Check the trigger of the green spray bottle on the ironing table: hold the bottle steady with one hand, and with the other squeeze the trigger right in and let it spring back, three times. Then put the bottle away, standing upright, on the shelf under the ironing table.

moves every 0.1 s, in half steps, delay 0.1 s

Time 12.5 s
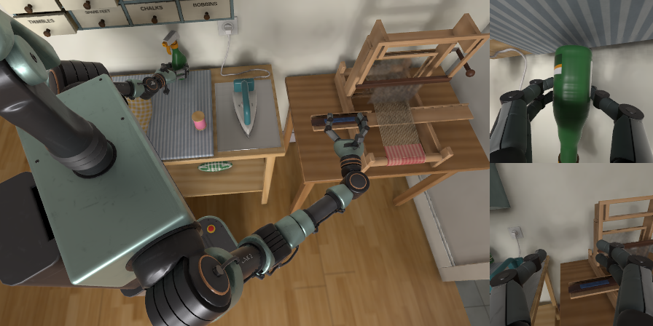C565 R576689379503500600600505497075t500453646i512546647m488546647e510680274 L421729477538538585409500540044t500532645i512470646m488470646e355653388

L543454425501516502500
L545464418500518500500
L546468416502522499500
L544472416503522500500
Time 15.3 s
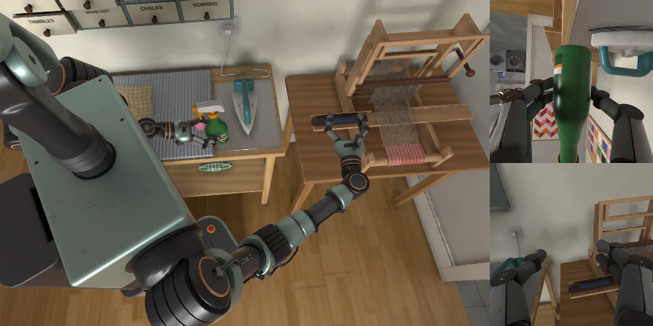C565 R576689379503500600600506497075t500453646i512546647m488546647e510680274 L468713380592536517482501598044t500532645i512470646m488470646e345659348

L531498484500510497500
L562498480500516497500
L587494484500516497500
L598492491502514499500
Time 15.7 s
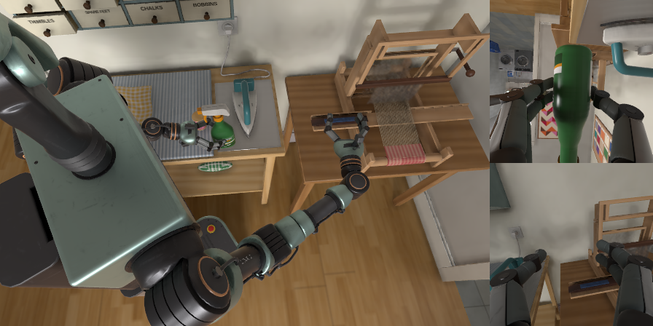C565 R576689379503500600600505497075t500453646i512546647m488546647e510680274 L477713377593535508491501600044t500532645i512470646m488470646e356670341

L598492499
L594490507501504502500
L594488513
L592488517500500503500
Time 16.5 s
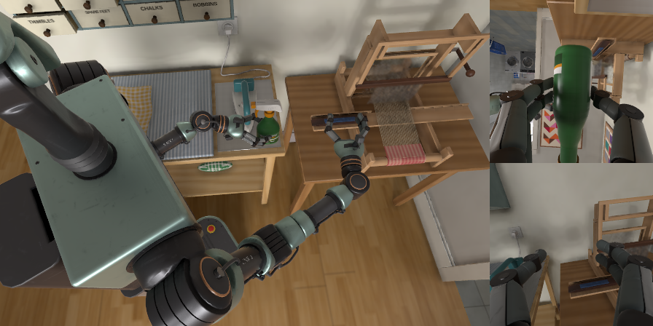C565 R576689379503500600600506497075t500453646i512546647m488546647e510680274 L518711382593536505494500600044t500532645i512470646m488470646e401691334

L589492525497496500500
L589494528497498500500
L589496531499500498500
L589494531499502498500
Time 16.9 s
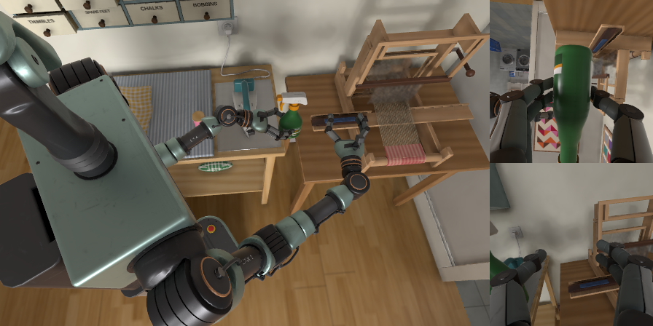C565 R576689379503500600600506497075t500453646i512546647m488546647e509680274 L538711388593536506492503600044t500532645i512470646m488470646e420691341

L589496528499504498500
L590496527499506498500
L586498522500508500500
L582498518503508500500
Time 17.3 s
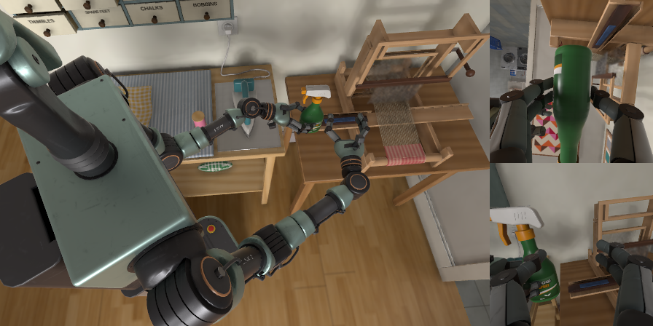C565 R576689379503500600600506497075t500453646i512546647m488546647e509680274 L558711395593535502496504600044t500532645i512470646m488470646e437687352

L576498510504508502500
L563498505504508502500
L548496500504508502500
L536496498504506502500
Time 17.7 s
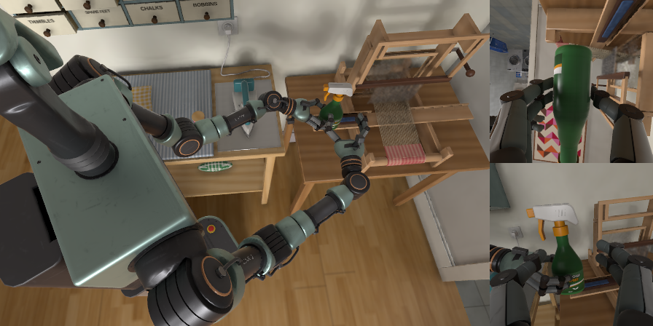C565 R577689379503500600600506497075t500453646i512546647m488546647e509680274 L574712397593537497503501600044t500532645i512470646m488470646e450680359

L524494497
hold
hold
hold
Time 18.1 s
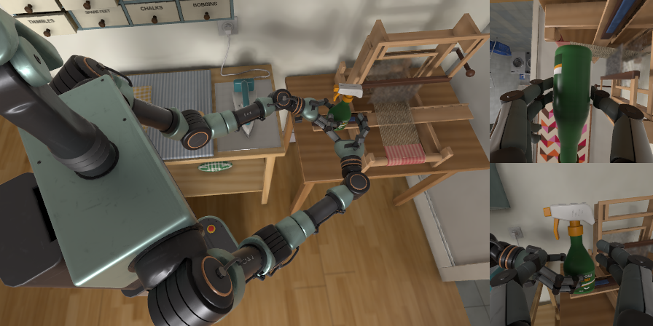C565 R576689379503500600600506497075t500453646i512546647m488546647e509680274 L578712397593537496504500600044t500532645i512470646m488470646e454678361

hold
hold
L494494500
hold
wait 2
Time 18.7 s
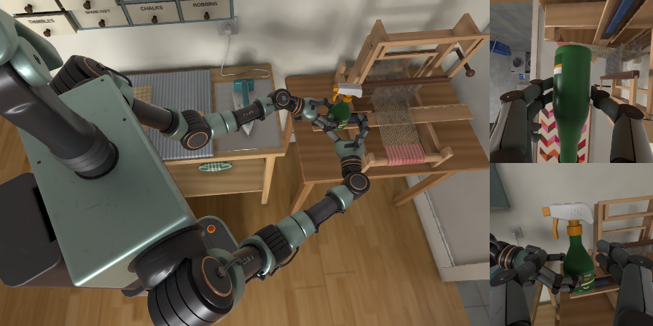C565 R576689379503500600600506497075t500453646i512546647m488546647e509680274 L578712397593537496504500600044t500532645i512470646m488470646e454678361

R493492517
R491490535497502500500
R491490548
R492494552
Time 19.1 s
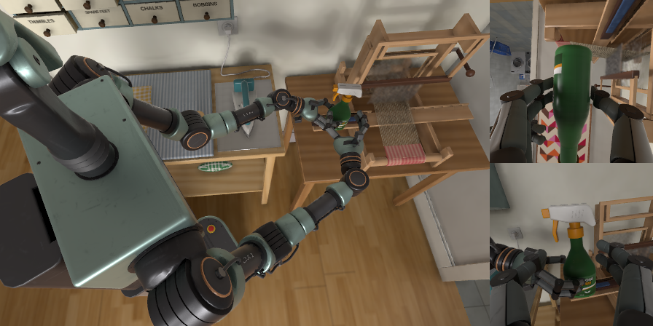C565 R576688385504501600600506496075t500453646i512546647m488546647e509678279 L578712397593537496504500600044t500532645i512470646m488470646e454678361

R497494548
R499496538
R500496530
R500496524t500504500i500496500m500496500
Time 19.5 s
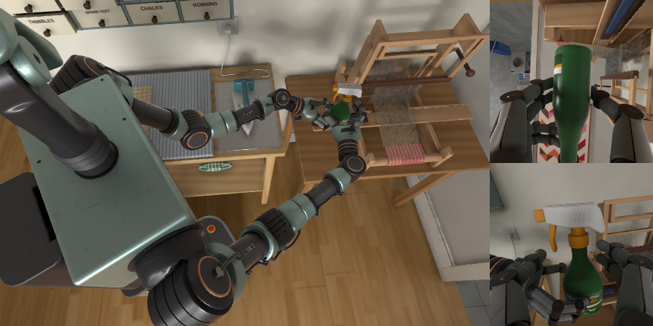C565 R576688394504501600600506496075t500453646i512546647m488546647e512673285 L578712397593537496504500600044t500532645i512470646m488470646e454678361

R502496511t500505500i500495500m500495500
R501496502i500495500m500495500
R500496497t500505500i500496500m500496500
Rt500508499i500494499m500494499
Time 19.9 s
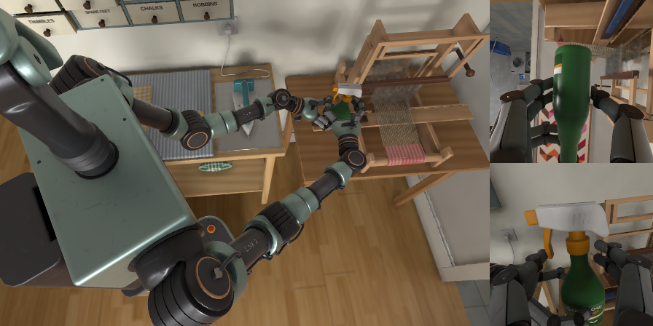C565 R577687396504501600600506496066t500458646i512541647m488541647e514671287 L578712397593537496504500600044t500532645i512470646m488470646e454678361

Rt500502500i500498500m500498500
Rt500507499i500494500m500494500 L496494498502500499500
Rt500517497i500487499m500487499
Rt500530492i500478496m500478496
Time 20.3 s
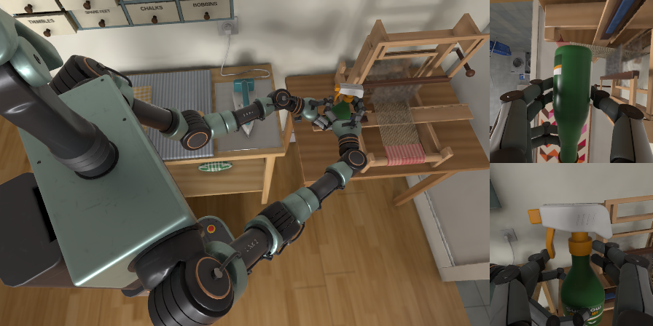C565 R577687396504501600600506496057t500462645i512537646m488536646e514671287 L578712397593537496504500600044t500532645i512470646m488470647e453678361

Rt500532489i500475494m500477494
Rt500529489i500473492m500475493
Rt500528489i500470491m500471491 Lt500477493i500520494m500521494
R495496497501500502500t500528489
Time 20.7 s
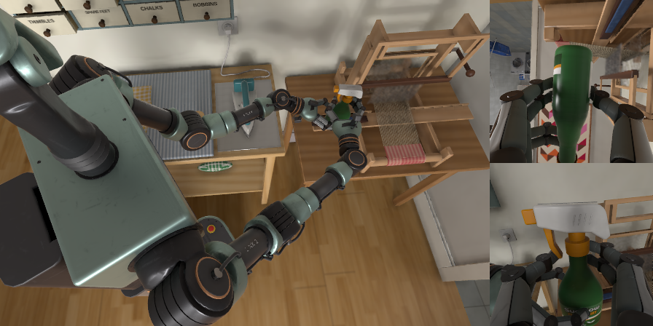C565 R577687396505501600600505495037t500475643i512529645m488528645e514671287 L577712397593537497504499600044t500531645i512470646m488470647e453678361

hold
Rt500529488m500474491
Rt500523492i500478494m500480494
Rt500508498i500492499m500493499
Rt500499500i500501500m500501500
Rt500498500i500502500m500502500
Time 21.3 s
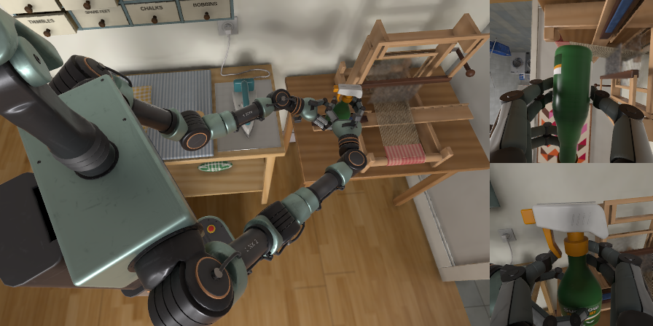C565 R577687396505501600600505495046t500469645i512533647m488531647e514671287 L577712397593537497504500600044t500532645i512470646m488470647e453678361

Rt500498499i500502499m500502499
Rt500501499i500500499m500500499
Rt500497500i500504500m500505500
Rt500497500i500504500m500505500
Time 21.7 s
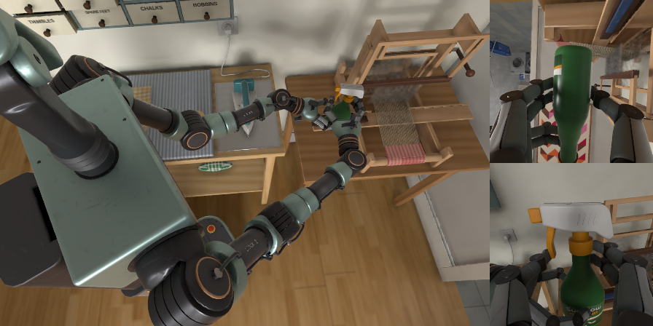C565 R577687396504501600600506496058t500462645i512538647m488536646e514671287 L578712397593537496504500600044t500532645i512470646m488470647e453678361

Rt500497501i500504500m500505500
Rt500497501i500501500m500502500
Ri500499500
hold
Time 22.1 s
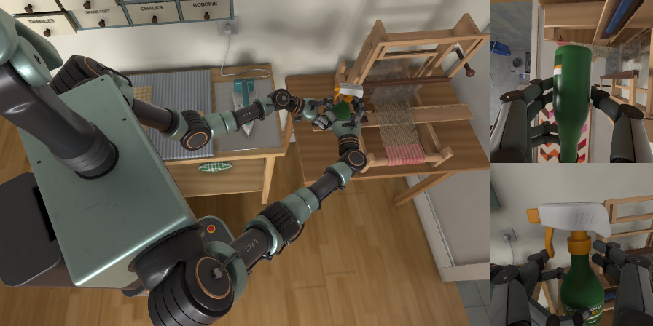C565 R577687396505501600600506495063t500459646i512540647m488539646e514671287 L577712397593537496504500600044t500532645i512470646m488470647e453678361

Rt500501500
hold
hold
Rt500501500
hold
R493494498t500501500
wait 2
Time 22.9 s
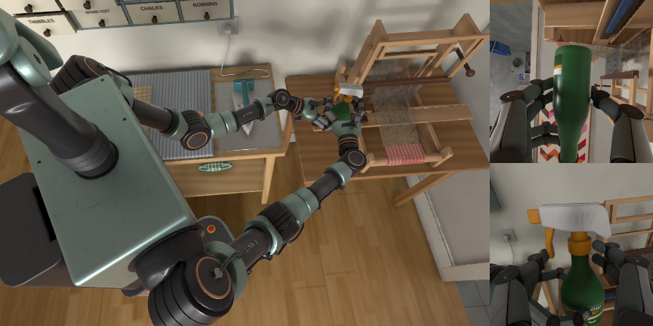C565 R576687396505501600600506495062t500460646i512539647m488539646e513672287 L577712397593537496504500600044t500532645i512470646m488470647e453678361

hold
Rt500504500i500496500m500496500
Rt500512500i500488500m500488500
Rt500512500i500488500m500488500
Rt500499500i500501500m500492500
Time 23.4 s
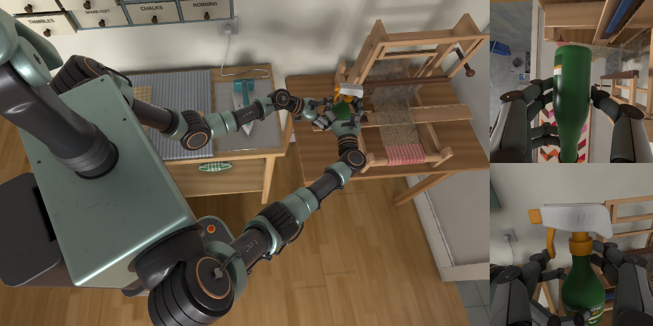C565 R576687396505501600600506495053t500464646i512535647m488533647e513672287 L577712397593537496504500600044t500532645i512470646m488470647e453678361

Rt500513497i500491498m500492498
Rt500527491i500480495m500482495
Rt500539485i500472492m500474492
Rt500532487i500473492m500475492
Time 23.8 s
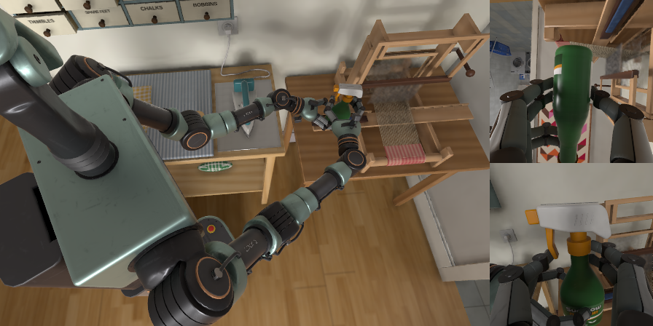C565 R577687396505501600600505495038t500475643i512530646m488529645e513671287 L577712397593537497504500600044t500532645i512470646m488470647e453678361

Rt500529488i500470491m500471491
hold
hold
hold
Rt500523492i500478494m500479494
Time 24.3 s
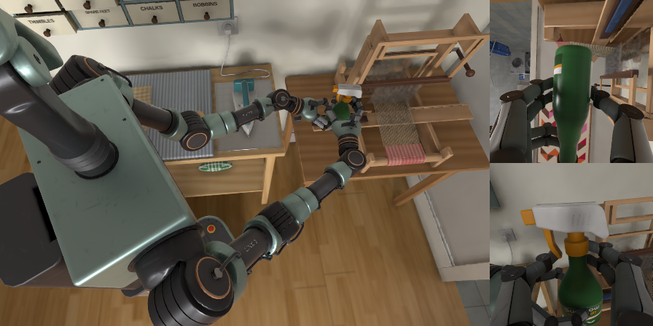C565 R577687396505501600600504495037t500474644i512529646m488528646e513671287 L577712397593537497504499600044t500532645i512470646m488470647e453678360

Rt500508498i500492499m500493499
Rt500499500i500501500m500501500
Rt500498500i500502500m500502500
Rt500499499i500502499m500502499
Rt500501499i500500499m500500499
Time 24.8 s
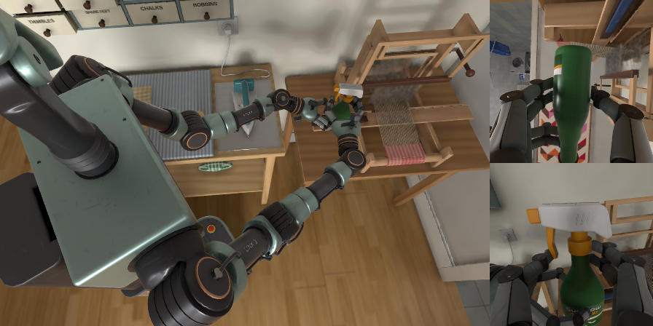C565 R576687396505501600600505495053t500465645i512536647m488534647e513672287 L577712397593537497504500600044t500532645i512470646m488470647e453678361

Rt500497500i500504500m500504500
Rt500496500m500504500
Rt500496500i500503500m500504500
Ri500501500m500502500
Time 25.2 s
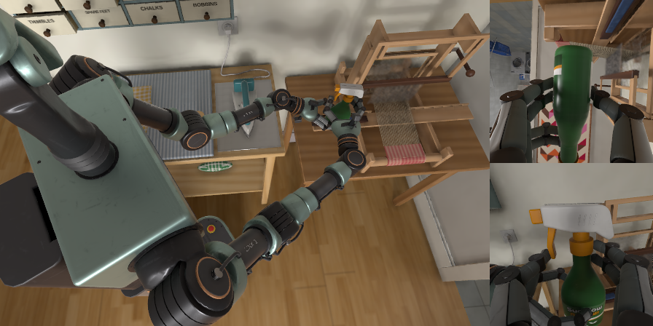C565 R576687396505501600600506495062t500460645i512540647m488539646e513672287 L577712397593537496504500600044t500532645i512470646m488470647e453678361

Rt500499500i500499500
hold
Rt500501501
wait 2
Rt500508500i500492500m500492500
Rt500512500i500488500m500488500
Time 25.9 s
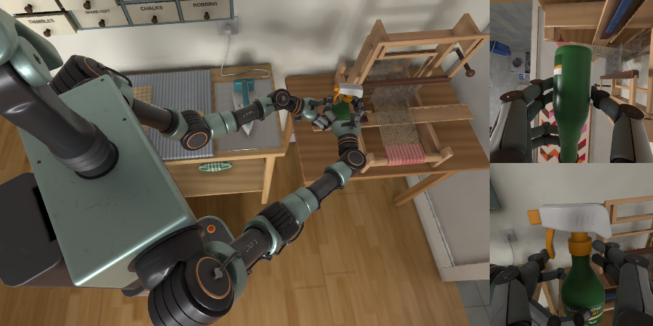C565 R576687396505501600600506495061t500460646i512539647m488539646e513672287 L577712397593537496504500600044t500532645i512470646m488470647e453678361

Rt500501500i500488500m500488500
Rt500506499i500496499m500497500
Rt500521494i500487496m500488497
Rt500537488i500478494m500479494
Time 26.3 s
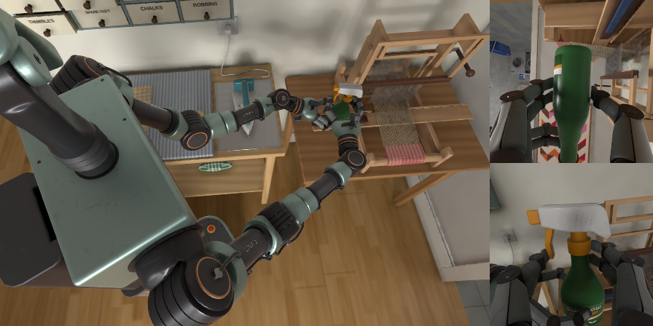C565 R576687396505501600600505495055t500461646i512535647m488533647e513672287 L577712397593537496504500600044t500532645i512470646m488470647e453678361

Rt500537486i500473492m500474492
Rt500530488i500470491m500472491
Rt500528488i500469490m500471490
hold
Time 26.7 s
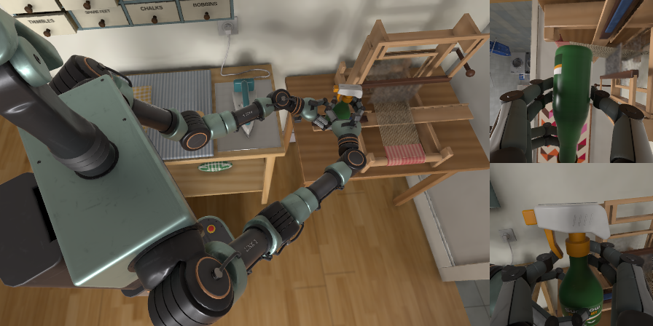C565 R577687396505501600600504495037t500475644i512530646m488528646e513671287 L577712397593537497504499600044t500532645i512470646m488470647e453678360

Ri500470491m500472491
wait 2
Rt500515495i500485496m500486496
Rt500501500i500500499m500499500
Rt500499500i500501500m500501500
Rt500498500i500502500m500502500
Rt500500499i500500499m500501500
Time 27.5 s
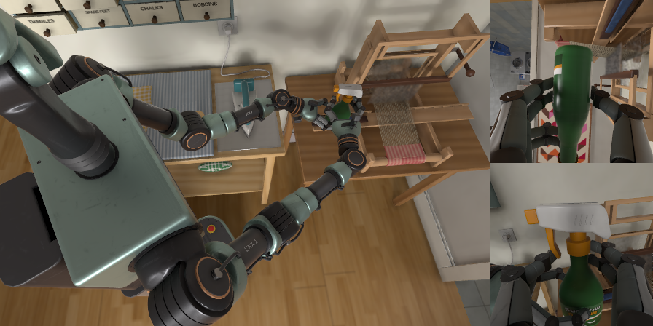C565 R576687396505501600600505495049t500468645i512535646m488533646e513672287 L577712397593537497504500600044t500532645i512470646m488470647e453678361

Rt500496500i500503500m500504500
Rt500492500i500507500m500507500
Rt500492500i500507500m500508500
Ri500504500m500504500
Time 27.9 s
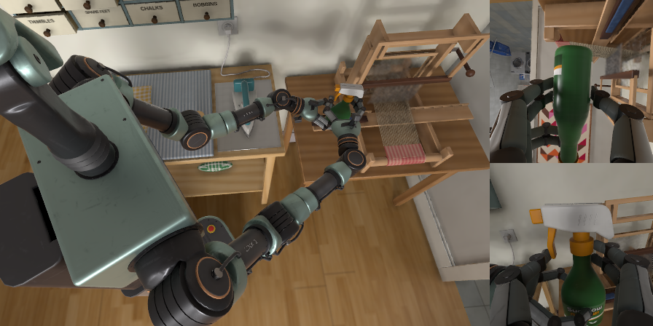C565 R576687396504501600600506495062t500460645i512541646m488539647e513672287 L577712397593537496504500600044t500532645i512470646m488470647e453678361

Rt500498500i500499500m500501500
R495496486
R494496463t500501500
R494494439
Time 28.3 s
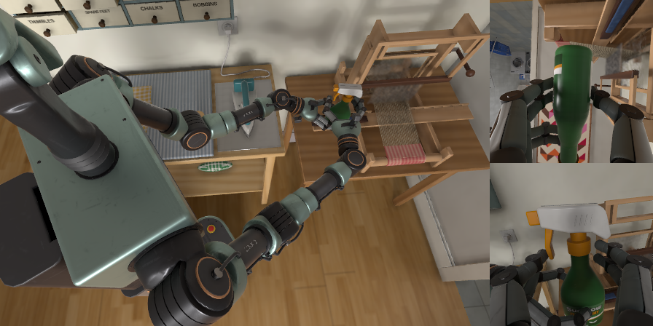C565 R576687394505501600600506495068t500457645i512542646m488542647e512674285 L577712397593537496504500600044t500532645i512470646m488470647e453678361

R495484416
R497468406504500502500 L485496492
R500450404508500501500 L463504482500502500500
R500438409508500501500 L438512472499504498500
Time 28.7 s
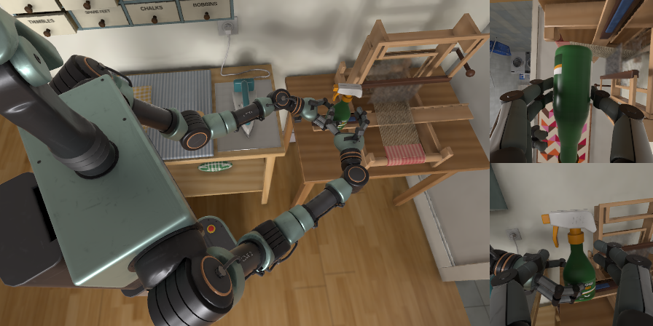C565 R576683377505500600600506495067t500457645i512541646m488542647e507682271 L576712396593537496504500600044t500532645i512470646m488470647e450680359

R501432416507500499500 L417514466499506498500
R500436425507500499500 L403516460
R501442435508500501500 L398520454500504500500
R502452448 L397522452
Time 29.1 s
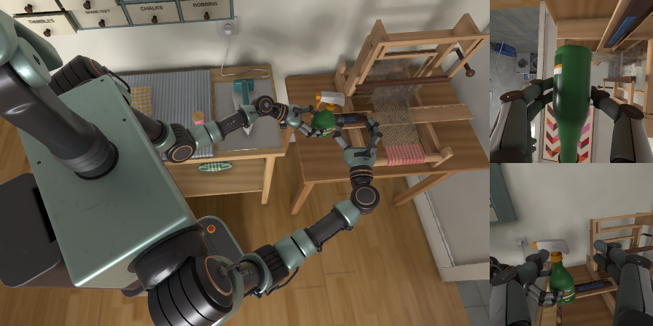C565 R577670361505495600600506495067t500457645i512541647m488542647e508685258 L559716389593537493507501600044t500532645i512470646m488470647e434689349

R501460459504500502500 L397520452
R500472473503500500500 L397522452
L397526455
L397528455
